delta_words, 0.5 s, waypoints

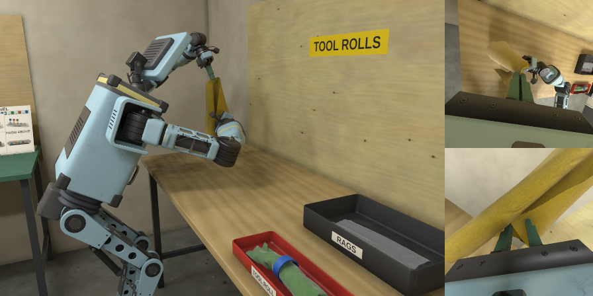R -25 294 1812, -26 -4 96, 45 -89 9, 28. L -52 82 1833, 34 92 -22, 29 -32 -90, 2. Base. Camera 501, -1 24 97, 100 2 0

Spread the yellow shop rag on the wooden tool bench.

R left 1 up 7 away 2 close 21 L right 0 close 2 B500500500
